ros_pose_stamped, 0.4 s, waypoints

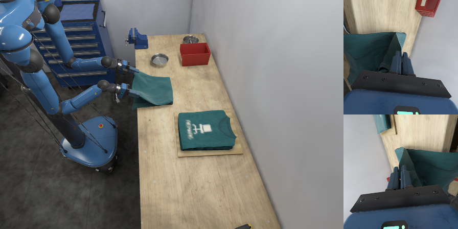R 534 -133 1005, 88 -2 -47, -47 1 -88, 9. L 542 94 1005, 88 -2 -47, 47 -2 88, 8. Base. Camera 603 -1023 1991, 11 57 -81, 99 -15 3
right_pose: {position: {x: 0.5338, y: -0.1327, z: 1.0053}, orientation: {x: -0.599, y: 0.612, z: -0.369, w: 0.361}}
right_gripper: {position: 0.0088}
left_pose: {position: {x: 0.5416, y: 0.0941, z: 1.0054}, orientation: {x: 0.615, y: 0.597, z: 0.360, w: 0.368}}
left_gripper: {position: 0.0076}
base: {forward: 0.0000, left: 0.0000, turn_left: 0.000}

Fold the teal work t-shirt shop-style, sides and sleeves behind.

right_pose: {position: {x: 0.5448, y: -0.1348, z: 1.0204}, orientation: {x: -0.604, y: 0.617, z: -0.361, w: 0.353}}
left_pose: {position: {x: 0.5522, y: 0.0974, z: 1.0206}, orientation: {x: 0.619, y: 0.601, z: 0.353, w: 0.362}}
left_gripper: {position: 0.0063}
base: {forward: -0.0001, left: 0.0000, turn_left: 0.000}
